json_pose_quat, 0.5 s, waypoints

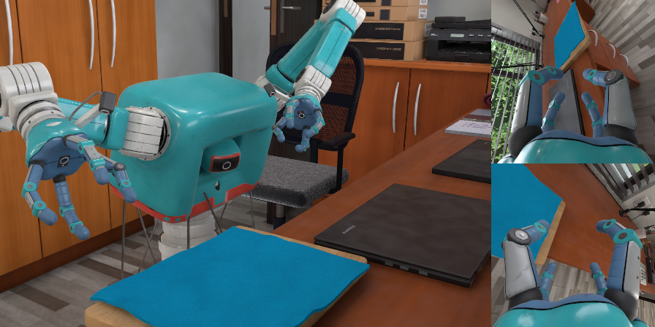R 443 -706 170, 80 -18 -57, -22 -98 -1, 90, tips 0 -52 124, 51 0 123, 0 52 123, -52 0 123. L 406 -134 145, 29 -88 -38, -95 -21 -24, 43, tips 0 29 123, 28 0 123, 0 -28 123, -29 0 123. Camera 952 -1126 399, -54 80 -27, 83 56 0
{"right": {"position": [0.443, -0.706, 0.170], "rotation": [0.049, 0.880, -0.099, 0.462], "gripper": 0.090, "thumb": [0.000, -0.052, 0.124], "index": [0.051, 0.000, 0.123], "middle": [0.000, 0.052, 0.123], "ring": [-0.052, 0.000, 0.123]}, "left": {"position": [0.406, -0.134, 0.145], "rotation": [0.264, 0.603, -0.572, 0.489], "gripper": 0.043, "thumb": [0.000, 0.029, 0.123], "index": [0.028, 0.000, 0.123], "middle": [0.000, -0.028, 0.123], "ring": [-0.029, 0.000, 0.123]}}

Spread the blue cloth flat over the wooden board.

{"done": true}
